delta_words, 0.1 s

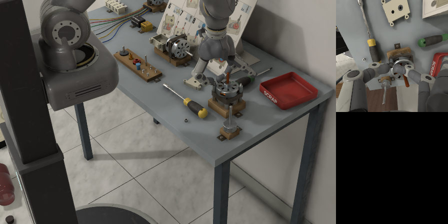R 116 945 1331, 0 100 0, 92 0 39, 8, tips 0 -17 158, 30 125 157, 0 14 160, -30 124 157. Camera 1046, -2 62 78, 100 4 0

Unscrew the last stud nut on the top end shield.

R right 0 tipaway 0 close 4t500503500i500501500m500497501r500499500
